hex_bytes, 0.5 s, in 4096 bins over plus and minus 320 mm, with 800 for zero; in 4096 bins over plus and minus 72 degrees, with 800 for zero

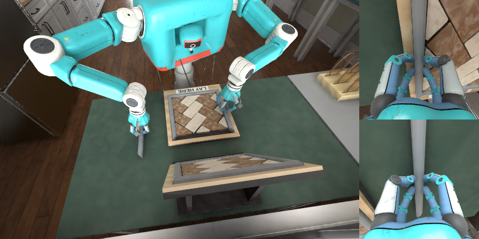R -205 606 394, -14 99 -1, -76 -10 64, 23, tips 0 -17 123, 19 0 123, 0 19 124, -19 0 124. L 182 594 500, -14 99 -2, -61 -10 -79, 25, tips 0 19 122, 20 0 123, 0 -20 122, -19 0 122. Base. Camera 629, -4 81 59, 100 5 0

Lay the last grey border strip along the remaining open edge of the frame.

7F57E673B7F67EB844EFF8007FA8008008008008008008008008008007F480977D800800800BE580082680883480080E8007CE80D7CF800807800800800
